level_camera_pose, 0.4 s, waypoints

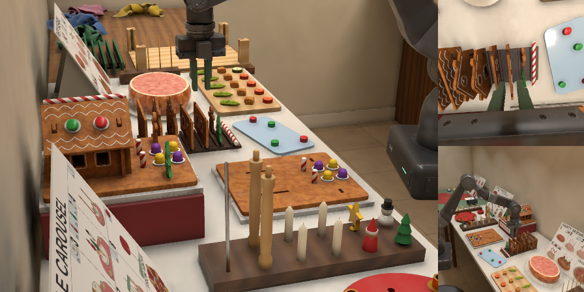R -45 427 1332, 0 100 0, 97 0 25, 20. Base. Camera 580, 0 40 91, 100 0 0
R489607583500600500597500525020 B500500500

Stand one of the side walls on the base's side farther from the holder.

R488628583500600500597500525020
